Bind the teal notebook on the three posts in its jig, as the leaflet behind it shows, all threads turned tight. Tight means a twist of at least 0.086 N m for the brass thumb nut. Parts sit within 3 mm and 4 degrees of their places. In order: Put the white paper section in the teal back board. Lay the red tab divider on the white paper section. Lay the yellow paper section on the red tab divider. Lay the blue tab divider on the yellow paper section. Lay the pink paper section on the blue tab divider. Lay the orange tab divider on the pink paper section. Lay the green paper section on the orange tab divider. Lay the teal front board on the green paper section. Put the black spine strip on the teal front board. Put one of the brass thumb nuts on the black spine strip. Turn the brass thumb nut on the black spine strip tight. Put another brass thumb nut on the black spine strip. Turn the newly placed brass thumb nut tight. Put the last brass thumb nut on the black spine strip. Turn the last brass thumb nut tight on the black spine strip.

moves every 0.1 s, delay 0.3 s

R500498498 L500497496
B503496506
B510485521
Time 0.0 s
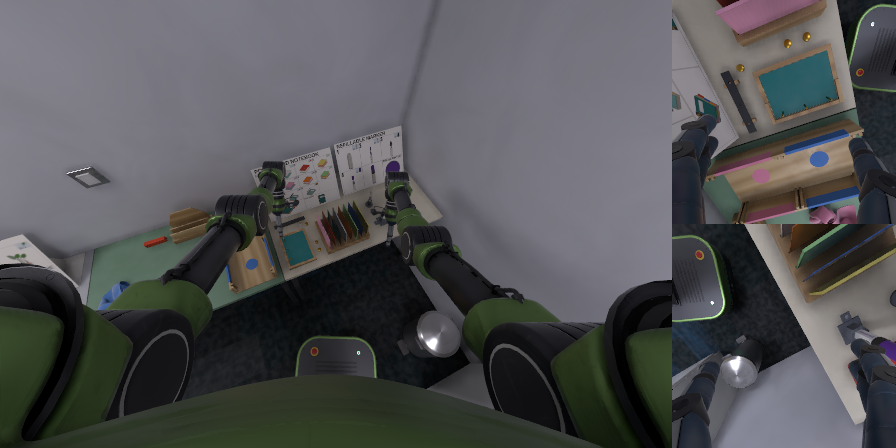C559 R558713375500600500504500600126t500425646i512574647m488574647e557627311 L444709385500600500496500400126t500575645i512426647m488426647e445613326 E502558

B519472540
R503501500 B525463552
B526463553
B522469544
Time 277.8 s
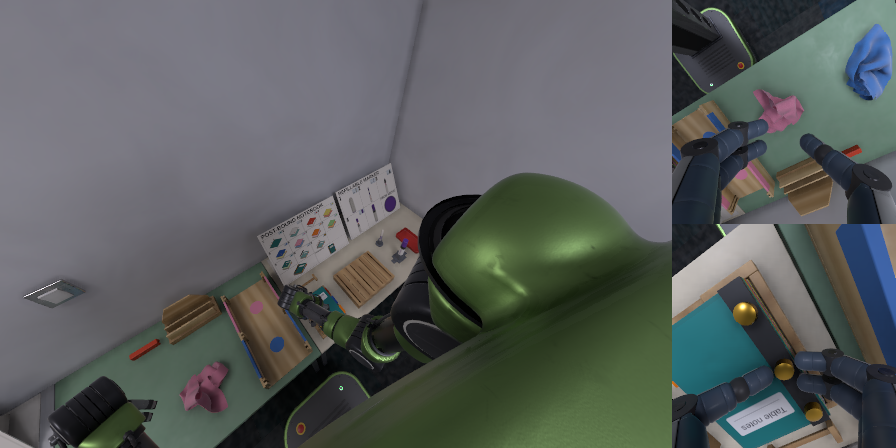C550 R478752333500600500409500459019t500482629i512518630m488518631e526658282 L377682251500600500400500495032t500525645i512476647m488476647e457658202 E461550

R500499500501422501500
R500499499501425501500
R500499500501433501500
R500499499501441501500
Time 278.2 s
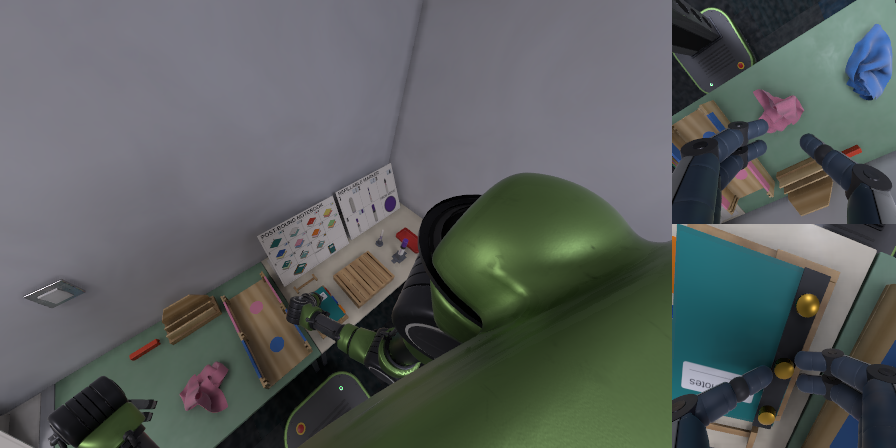C550 R478752333501600499471499404019t500481629i512518630m488518630e538659274 L377682252500600500400500495032t500525645i512476647m488476647e456658202 E461550

R500499500501452502500
R500499501501468502500
R500499501501483502500
hold
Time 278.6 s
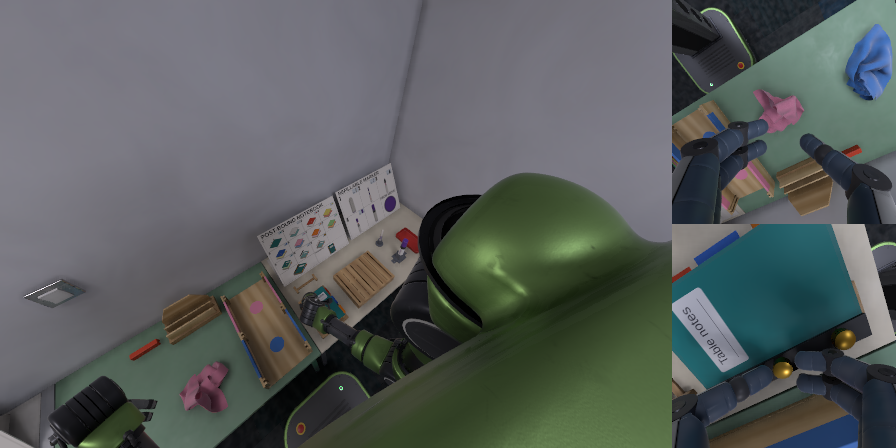C550 R478752333502600499539498408019t500481629i512518630m488518630e544658269 L376682252500600500400500495032t500525645i512476647m488476647e456658202 E461550

hold
hold
hold
R501502500
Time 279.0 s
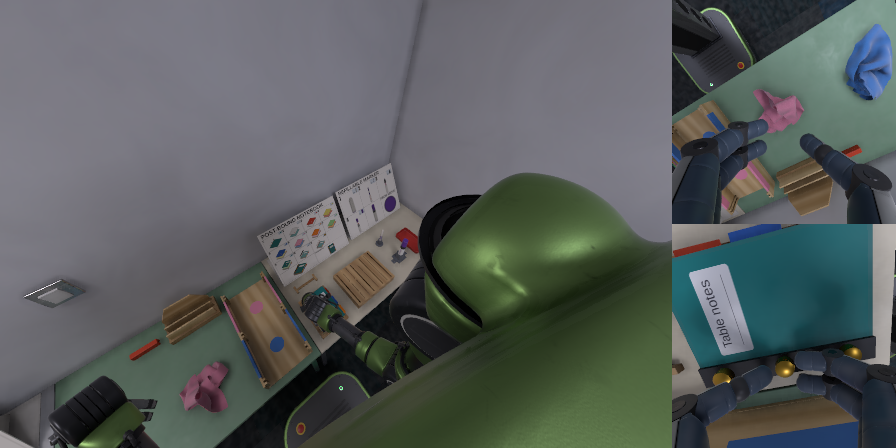C550 R477752333500600500552500415019t500481629i512518630m488518630e545658268 L376682252500600500400500495032t500525645i512476647m488476647e456658202 E461550

R501504501t500504500i500497500m500496500
R501504501i500496500m500495500
Rt500505500i500496500m500495500
Rt500505500i500496500m500495500
Rt500502501i500496501m500495500
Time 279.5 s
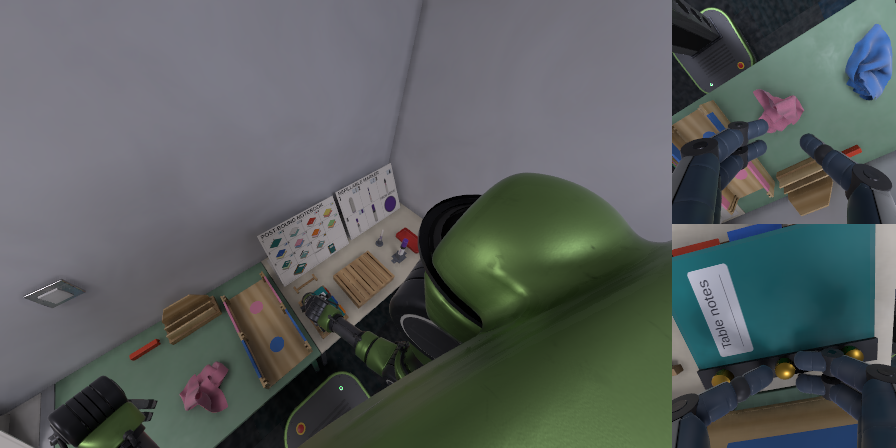C550 R477753334500600500552500415014t500484629i512516630m488515631e545658268 L376682252500600500400500495032t500525645i512476647m488476647e456658202 E461550

Rt500499501i500496501m500500499
Rt500502498i500499499m500498498
Rt500507496i500497497m500495497
Rt500511493i500494495m500492496
